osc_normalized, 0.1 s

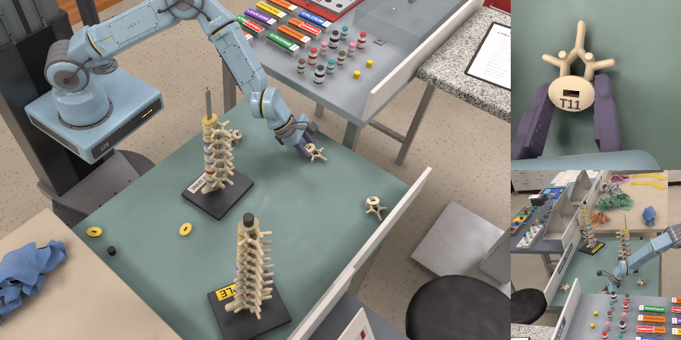R 718 247 17, 66 15 -73, 23 -97 0, 37. Base. Camera 1070 -514 967, -35 51 -78, 81 59 2

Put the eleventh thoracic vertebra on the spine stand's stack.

[-0.009, -0.010, 0.052, 0.000, 0.000, 0.000, 1.00, 0.000, 0.000, 0.000]
